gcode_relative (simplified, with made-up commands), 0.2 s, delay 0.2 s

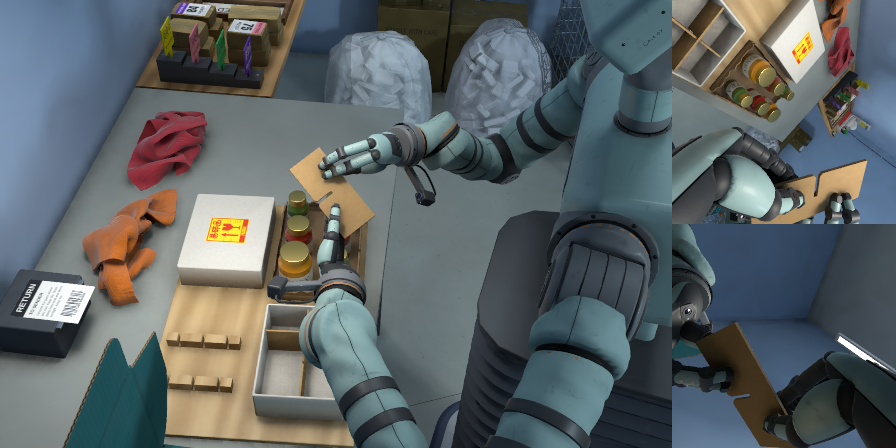R 409 108 343, 79 58 -22, -14 51 85, 0, tips 13 32 104, 18 44 106, 4 44 105. L 384 154 311, 24 -84 48, -19 44 88, 0, tips 13 -33 105, 18 -46 105, 4 -45 106. Base. Camera 128 831 1037, 25 -65 -72, -94 -35 -1

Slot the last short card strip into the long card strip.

T2 G91 G1 X0.0 Y0.0 Z0.0 A0.0 B0.0 C0.0 S5.1
T2 M100 (thumb) 0.2 1.9 0.1
T2 M100 (index) 0.2 -1.7 -0.1
T2 M100 (middle) 0.0 -3.2 0.2
